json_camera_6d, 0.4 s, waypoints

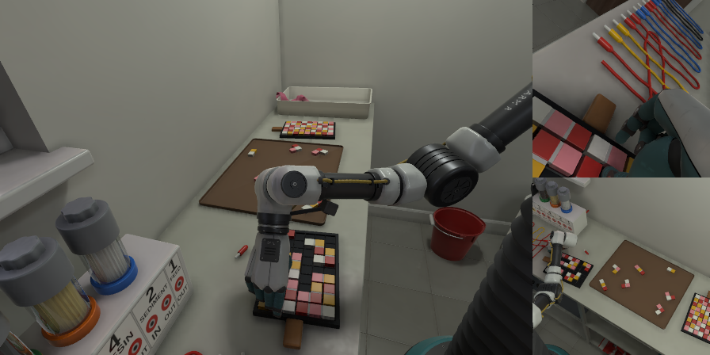R 26 239 547, 7 86 51, -20 51 -83, 15, tips 15 26 124, 15 69 125, 6 43 71, -10 41 61, -22 40 55. Base. Camera 526, -7 -84 -53
{"arm": {"position": [0.026, 0.239, 0.547], "rotation": [0.977, 0.042, -0.211, -0.203, 0.512, -0.835], "gripper": 0.015, "thumb": [0.015, 0.026, 0.124], "index": [0.015, 0.069, 0.125], "middle": [0.006, 0.043, 0.071], "ring": [-0.010, 0.041, 0.061], "little": [-0.022, 0.040, 0.055]}, "base": [0.000, 0.000, 0.000]}

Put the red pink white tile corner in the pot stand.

{"arm": {"position": [0.027, 0.213, 0.550], "rotation": [0.971, 0.057, -0.232, -0.228, 0.510, -0.830], "gripper": 0.033, "thumb": [0.015, 0.010, 0.124], "index": [0.015, 0.084, 0.125], "middle": [0.006, 0.043, 0.074], "ring": [-0.010, 0.039, 0.066], "little": [-0.021, 0.039, 0.059]}, "base": [0.000, 0.000, 0.000]}
